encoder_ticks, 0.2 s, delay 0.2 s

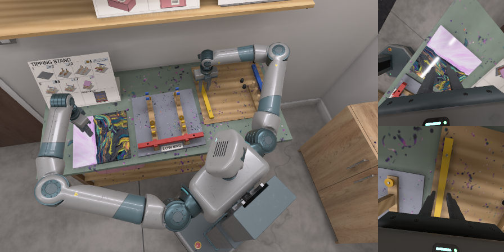R joints 117 56 -120 110 -79 78 75, 557 -350 60, 0 0 -100, -44 -90 0, 36. L joints 114 45 -104 84 106 -95 -32, 659 336 184, 0 0 -100, 94 34 0, 36. Torso joints 606. Base. Camera -43 283 1228, 35 -30 -89, -63 -77 1
3374,2684,681,3303,1149,2936,2906,36,3344,2556,866,3006,3257,968,1682,36,606,0,0,2048

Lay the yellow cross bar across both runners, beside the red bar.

3365,2683,680,3302,1142,2928,2907,36,3344,2556,866,3006,3257,968,1681,36,606,0,0,2048
